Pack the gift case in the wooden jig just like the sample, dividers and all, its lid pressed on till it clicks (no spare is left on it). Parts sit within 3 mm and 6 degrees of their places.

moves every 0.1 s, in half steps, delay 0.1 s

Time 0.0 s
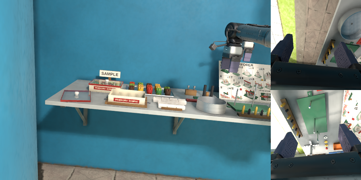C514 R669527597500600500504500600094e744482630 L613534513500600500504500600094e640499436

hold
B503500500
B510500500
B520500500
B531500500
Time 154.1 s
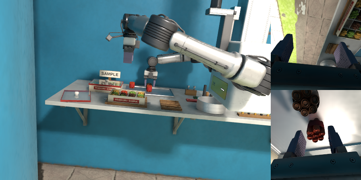C514 R532591647500600500600500495050e612529648 L493534518500600500504500600094e519498441

hold
hold
R500500500500500500496
R500486500
R500464500
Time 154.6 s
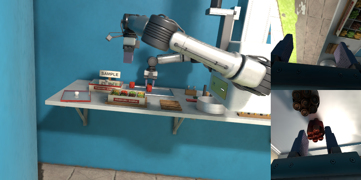C514 R532591647500600500600500495039e612528648 L493534518500600500504500600094e519498441

R495438494
R492418483
R483428458
R472460423
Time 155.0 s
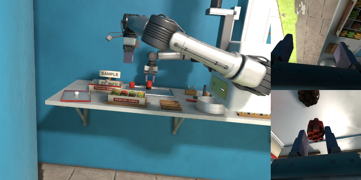C514 R531578645500600500600500495039e612527648 L493534518500600500504500600094e519498441

R462490400
R458500392
R458502392e433516493
R460502393e428514490
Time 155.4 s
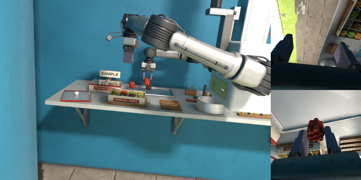C514 R523575625500600500600500495039e600531647 L493534518500600500504500600094e519498441

R460500393e421516484
R460502395e420516481
R460500395e414518473
R460500395e413516469
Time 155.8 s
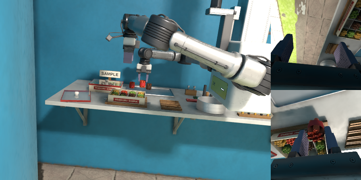C514 R515575603501600500600499495039e583534643 L493534518500600500504500600094e519499441

R460500393
R460502395
R460500395
R462500395
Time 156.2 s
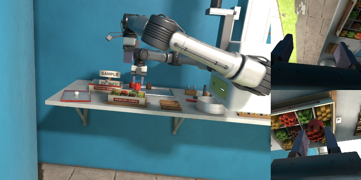C514 R507576581501600500600499495039e565538634 L493534518500600500504500600094e519498441

R467504411
R477512437
R487514467
hold
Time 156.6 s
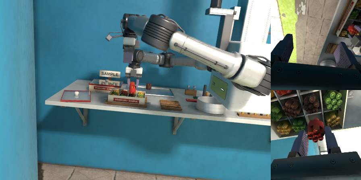C514 R500577565501600500600499495039e553541626 L493534518500600500504500600094e519498441

R501502498
R500500500
hold
R500508500
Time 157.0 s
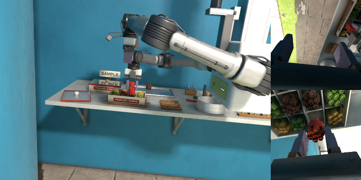C514 R500578564501600500600499495039e553541626 L493534518500600500504500600094e519498441

R500524500499498502500
R502540501
R502550501e506516502
R500546500e502514499
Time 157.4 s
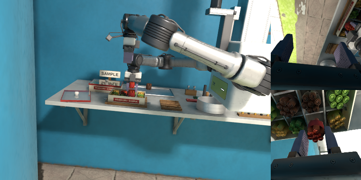C514 R500585564500600500600500496039e554544626 L493534518500600500504500600094e519498441

R500534500e501510498
R500524500
R500520500
R500514500
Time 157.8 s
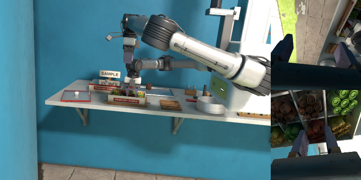C514 R500591564500600500600500495039e555546626 L493534518500600500504500600094e519499441

hold
hold
R500500500502500501503
hold
R500498500500500500500
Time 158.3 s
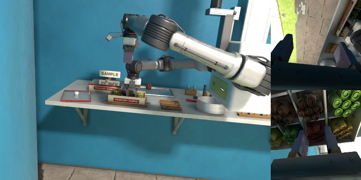C514 R500591564500600500600500495039e554546626 L493534518500600500504500600094e519498441

R500492500
R500480500
R500456500
R500436500
